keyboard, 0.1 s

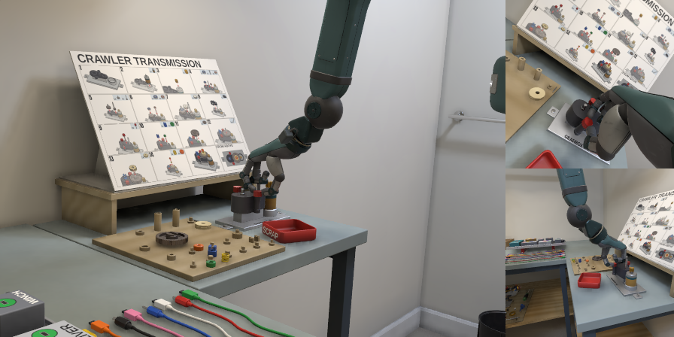R 23 269 1242, -15 99 -3, -69 -8 72, 3, tips 9 34 107, 21 59 108, 7 44 70. Base. Camera 336, 1 17 99, 100 -5 0

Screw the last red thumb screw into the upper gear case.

> x3 thumb 0 -6 2 index -1 5 2
